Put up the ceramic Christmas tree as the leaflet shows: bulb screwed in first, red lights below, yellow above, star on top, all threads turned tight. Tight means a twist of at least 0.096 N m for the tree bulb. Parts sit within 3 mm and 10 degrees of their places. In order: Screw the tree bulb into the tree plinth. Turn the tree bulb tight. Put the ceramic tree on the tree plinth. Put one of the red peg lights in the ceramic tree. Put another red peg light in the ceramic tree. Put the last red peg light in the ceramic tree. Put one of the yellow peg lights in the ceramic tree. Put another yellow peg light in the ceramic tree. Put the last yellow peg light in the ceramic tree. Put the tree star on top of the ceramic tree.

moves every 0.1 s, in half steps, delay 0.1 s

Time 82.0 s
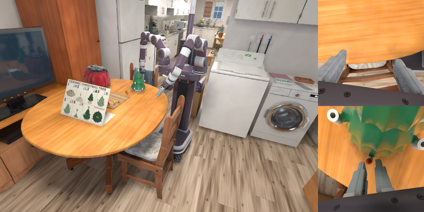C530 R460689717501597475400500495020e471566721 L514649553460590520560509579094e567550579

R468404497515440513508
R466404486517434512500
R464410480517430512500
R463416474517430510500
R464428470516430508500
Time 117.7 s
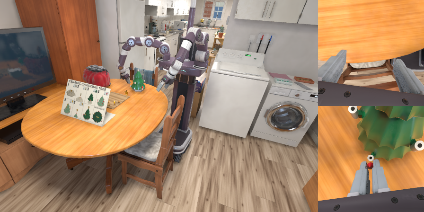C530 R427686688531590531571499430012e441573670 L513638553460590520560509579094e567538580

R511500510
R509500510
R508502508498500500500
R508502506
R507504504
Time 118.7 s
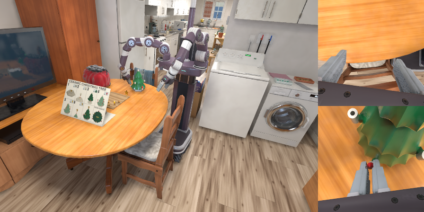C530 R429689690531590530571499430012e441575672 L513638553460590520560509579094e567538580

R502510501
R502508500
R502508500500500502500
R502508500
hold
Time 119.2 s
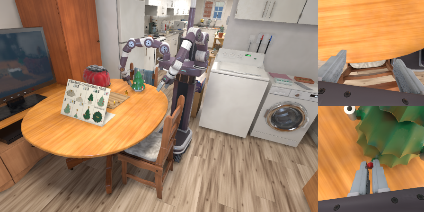C530 R430692691531590531571499430012e441578672 L513637553460590520560509579094e567538580

hold
hold
R502498500500500500510
R502498500500500500508
hold
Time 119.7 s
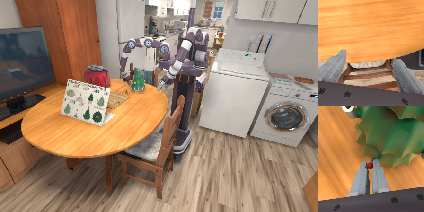C530 R430693690531590531571499430021e441578672 L513637553460590520560509579094e567538580

R502498501
R494494491499496502500
R476486471495486503500
R461484450489468507500
R455490435486450512500
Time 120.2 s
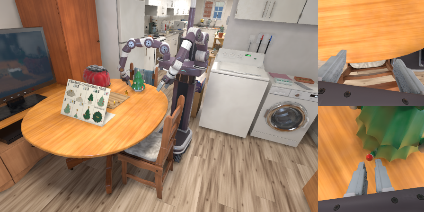C530 R426692686527591531576499435020e441577670 L513637553460590520560509579094e567538580

R456496426486436512508
R457498422487430513500
R457498422489428513500
R456498420490428511500
R455496414492426510500
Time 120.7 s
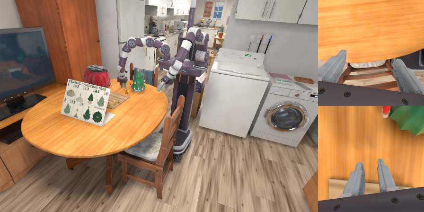C530 R414691666499596529599504490028e443573657 L513638553460590520560509579094e567538580

R453492408495426512500
R452490405497426511500
R451488401498428511500
R449490397500428510500
R449492397507428511500
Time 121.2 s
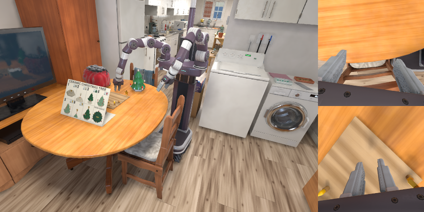C530 R401689640475595517583512554028e446573644 L514638553460590520560509579094e567538580

R453496400511428512500
R458498403517428512500
R467494405518430514500
R475486405518430514500
R478484411514432515500
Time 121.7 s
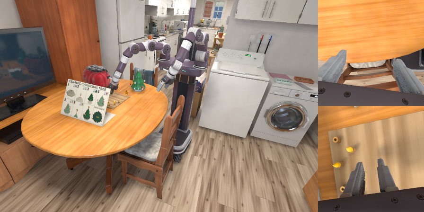C530 R390688614457590508532507594028e450580632 L513638553460590520560509579094e567538580

R481488420510440514500
R481498439507454513500
R480512460504472509500
R483516481501486504500
R491508496
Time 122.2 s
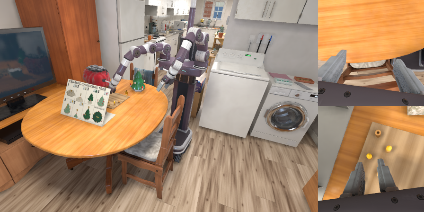C530 R385689597448585496491500600028e453586626 L514638553460590520560509579094e567538580

hold
hold
R502498501
hold
hold
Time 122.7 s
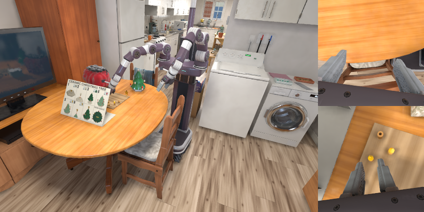C530 R384689597448585495490500599028e453589626 L514637553460590520560509579094e567538580

R496512501
R487526499500500502500
R484532500
R483530498
R489526498
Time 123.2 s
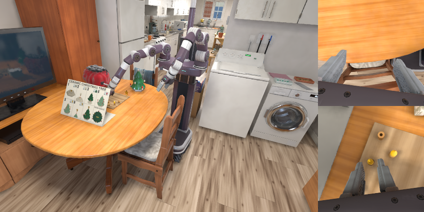C530 R381695597448585495490500599028e453596627 L513637553460590520560509579094e567538580

R496520499
R500510500
hold
hold
R504498501498500500472
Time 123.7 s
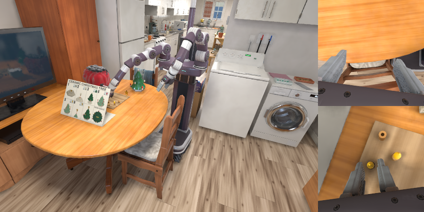C530 R379699596447585495490500599028e454605628 L514637553460590520560509579094e567538580

hold
R502496501
hold
R502492501
R504482501
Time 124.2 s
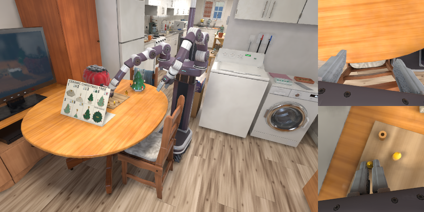C530 R379699596447585494490500599012e454605629 L513638553460590520560509579094e567538580

R504468501
R504458501
R505456503
R505462503
R504470501
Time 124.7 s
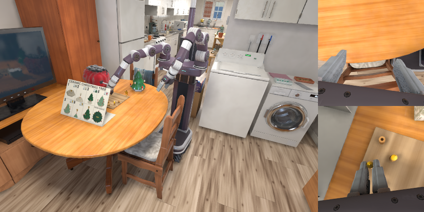C530 R379692596447585494490501599012e453595628 L513638553460590520560509579094e567538580

R504484501
hold
hold
R502496501
R503494503
R506488515500512502500
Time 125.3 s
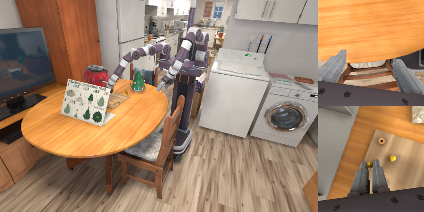C530 R379689596447585494490500599012e452591627 L513638553460590520560509579094e567538580

R509484531500524502500
R518480547502538500500
R527480561502548500500
R539478569502556500500
R548476571502558500500
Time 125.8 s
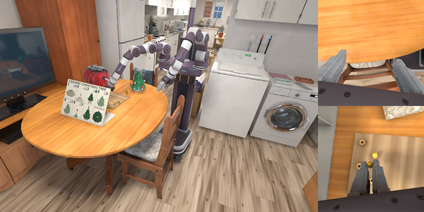C530 R383685607448585510520501598012e452585627 L513638553460590520560509579094e567538580

R559474574502558500500
R568474578502558500500
R573474581502558500500
R580476584503558497500
R582480583503558497500
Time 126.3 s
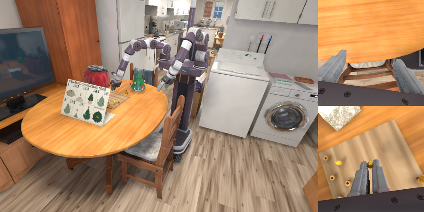C530 R399679627459585534566501575012e454573628 L514638553460590520560509579094e567538580

R582482585501560498500
R582482583501560498500
R583480581501558498500
R584478574501558498500
R585476570501560498500
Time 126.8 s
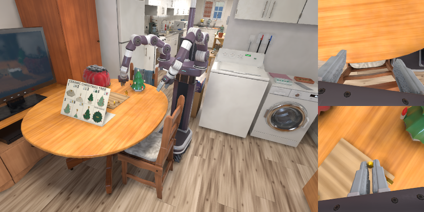C530 R419675648483585549595500532012e455563633 L513638553460590520560509579094e567538580

R582476567501558498500
R581476565502556500500
R575482562502550500500
R565490558500542498500
R544500547500526498500
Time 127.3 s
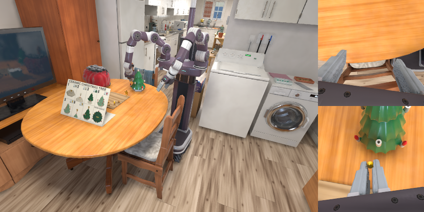C530 R439670665508585552599500485012e454555642 L514637553460590520560509579094e567538580

R527506537500514498500
R515504519
R508500506
hold
hold
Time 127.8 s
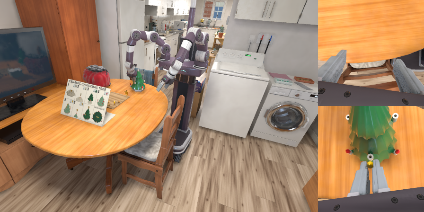C530 R444671671514585551597499475012e453555648 L513638553460590520560509579094e567538580

R502498501
R503498505
R504500509
R505500511
R505500511
R505500511500502502500
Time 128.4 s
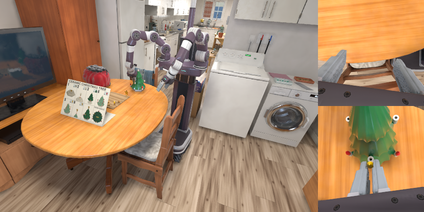C530 R444671673513585550597499475012e453555649 L513637553460590520560509579094e567538580

R505500511
R505500511
R504500509
R504502509
R504504507
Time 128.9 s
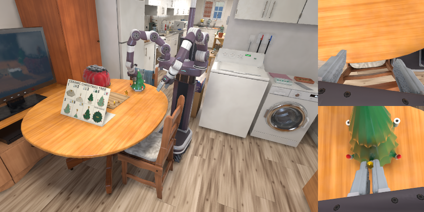C530 R444672676513585550597500475012e452555651 L513637553460590520560509579094e567538580

R503506505
R502508501
R502508501
R502508501
R504508501
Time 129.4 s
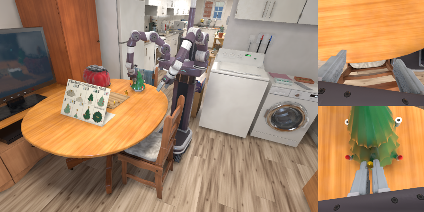C530 R444674676513585551597500475012e451557651 L513638553460590520560509579094e567538580

R504508499
R502508500
R502508501
R502508501
R502508501
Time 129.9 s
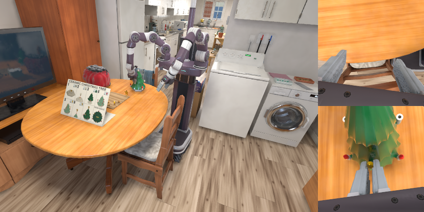C530 R445677676513585551597500475012e451560651 L513637553460590520560509579094e567538580

hold
hold
hold
R502498501500500500510
R502498500500500500508
hold
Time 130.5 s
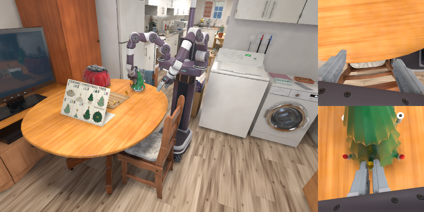C530 R445678676513585551597500475022e450561651 L514637553460590520560509579094e567538580

hold
R501498498500502502500
R495492481496510509500
R488488460494522516500
R484494450489540523500
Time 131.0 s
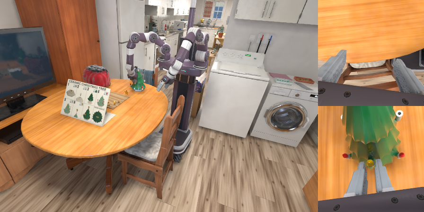C530 R444677675513586549596502472020e451560650 L513638553460590520560509579094e567538580

R482502449485554530500
R480506451481562533500
R481508453481566533508
R479508454480568529500
R477508454480570527500
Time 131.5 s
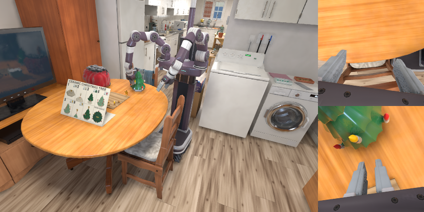C530 R439678661509594532569518430024e452557649 L513638553460590520560509579094e567538580

R474506451481572525500
R469502450483570523500
R467500446484572520500
R466498442484572518500
R463496439485572516500
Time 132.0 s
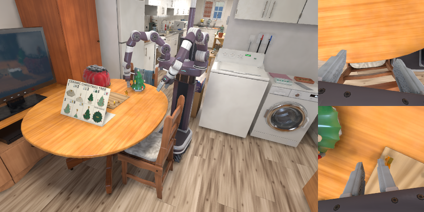C530 R431679648502599514509513401028e453557648 L513637553460590520560509579094e567538580

R462496437485574514500
R462498435484574512500
R464502435484574510500
R466506436483574506500
R470512437483574504500
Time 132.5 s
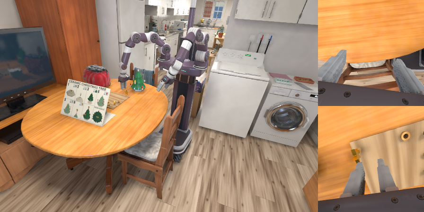C530 R420679631495600501444499417028e453560643 L513638553460590520560509579094e567538580

R475514438480574503500
R480516441480574501500
R481514445479572499500
R483512448478572495500
R487508454478572493500
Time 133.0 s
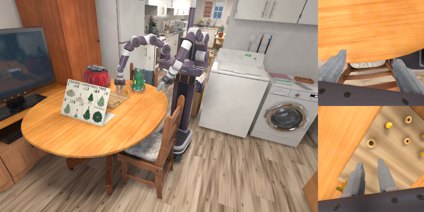C530 R413684615492599489405489471028e452568638 L513638553460590520560509579094e567538580

R488502458478570493500
R487500462479564491500
R490506465483556490500
R489516470490538492500
R492522475493522498500
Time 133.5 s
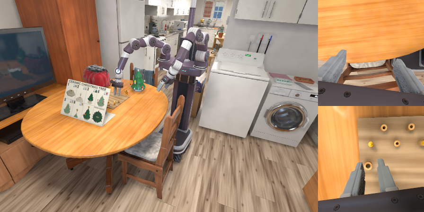C530 R410686604490597477405498531028e451573636 L514637553460590520560509579094e567538580

R497516486496510499500
hold
R502498500
hold
hold
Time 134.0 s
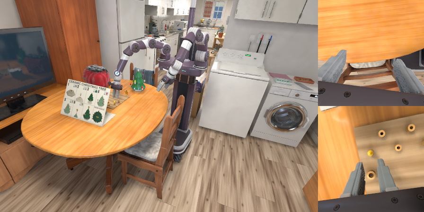C530 R408689600489596475409501541028e451577635 L513637553460590520560509579094e567538580

R499512494
R494526485
R491532481500498502500
R492530483
R496528491
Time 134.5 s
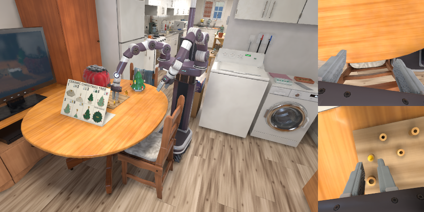C530 R407693598490596475409501540028e451584633 L513637553460590520560509579094e567538580

R499522496
R501510498
hold
hold
R502498501500500500472
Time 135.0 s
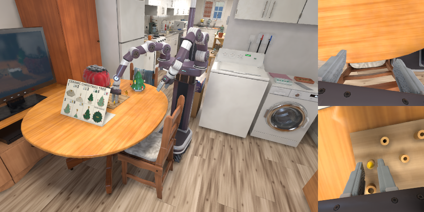C530 R406699596489596475408500540028e451590633 L513637553460590520560509579094e567538580

hold
hold
hold
R502494501
R502482501
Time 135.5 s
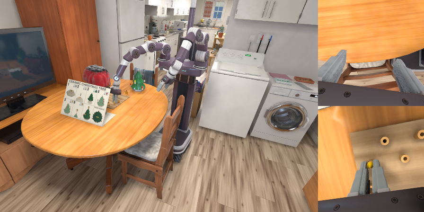C530 R406699596489596475408500540011e451590633 L513638553460590520560509579094e567538580

R502468500
R502458500
R502456501
R502464501
R502474501
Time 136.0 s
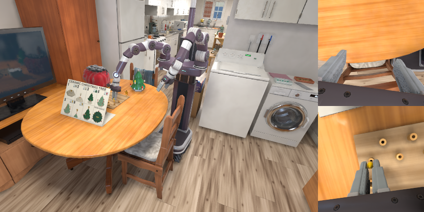C530 R406691596489596475408500540011e451582633 L514637553460590520560509579094e567538580

R502484501
hold
hold
hold
R511480520500496500500
R523462544500490500500
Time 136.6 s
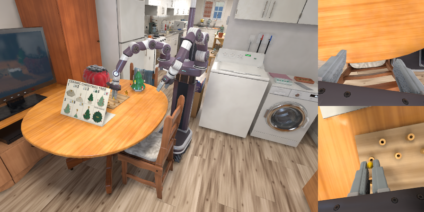C530 R406688596489596475408500540011e451579633 L513638553460590520560509579094e567538580

R533450570500484500500
R544448588500482500500
R551448599500484498500
R556454604501486498500
R562458602501490498500
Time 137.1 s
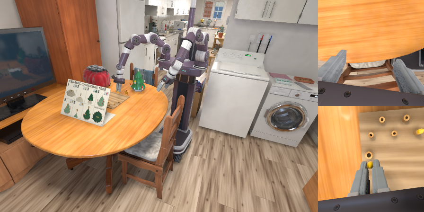C530 R414677615491596473404499528011e453562644 L514637553460590520560509579094e567538580

R569462597501492498500
R578464592
R587470586500500498500
R592474583500506498500
R596478582501514498500
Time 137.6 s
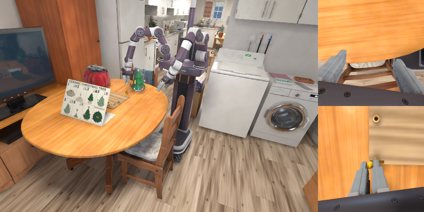C530 R431667640493596473403499523011e463548661 L513638553460590520560508579094e567538580

R596484582501524498500
R592490583501534498500
R589496586501542498500
R585500589503550497500e568492545
R580504592503558497500e556494544
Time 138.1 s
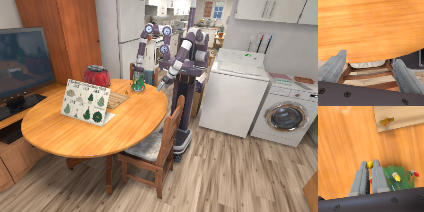C530 R454664662487596475411500546011e483543675 L514637553460590520560508579094e567539580

R571508590503560497500e546498545
R562510588503560497500e537502544
R555512583503560497500e531506544
R544514574503556497500e524510541
R531518562501550498500e513514536
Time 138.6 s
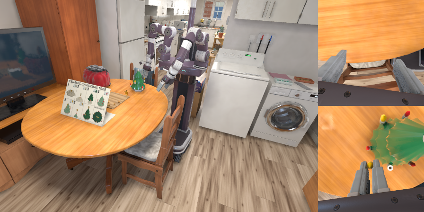C530 R472666686477596485447501585011e496542688 L514637553460589520560509579094e567538579

R513518544501536498500
R498518525501524498500
R493510512
R499502504502504500500
hold
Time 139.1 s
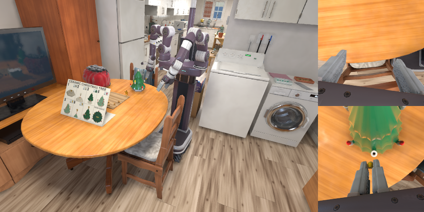C530 R475671696476597492473501596011e496546693 L514637553460590520560509579094e567539580

R502498500
R500500500
R496500501
R492500502e489500505
R490500502e487500507
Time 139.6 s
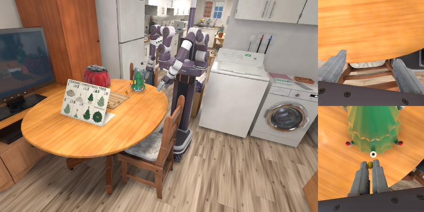C530 R474671696476597493473500596011e496546693 L514637553460590520560509579094e567539580

R491500504e487500507
R493500504e489502505
R492500502e485502508 Le500502500
R492502502
R494504501
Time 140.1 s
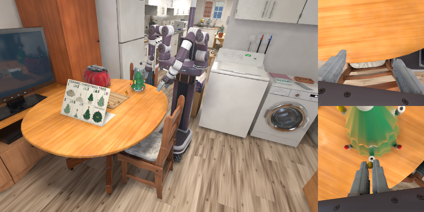C530 R471671696476597493473500596011e493547695 L514637553460590520560509579094e567538579

R498506500
R500508500e493510506
R502510500e492510508
R502510501e491510506
R502508501e495510505
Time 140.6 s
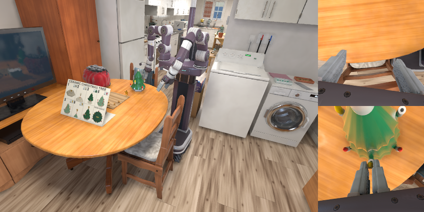C530 R470673696476597493473501596011e490549696 L514637553460590520560509579094e567538580

R502508501e493508506
R502508501e492510508
R502510500
R502510500
R502508500
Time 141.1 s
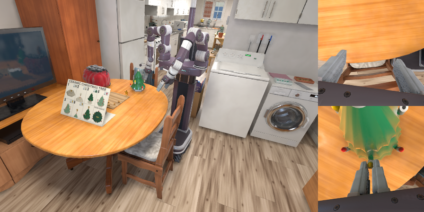C530 R470676696475597493473500596011e489551698 L514637553460590520560509579094e567539580

R502504501
R502498500
hold
hold
hold
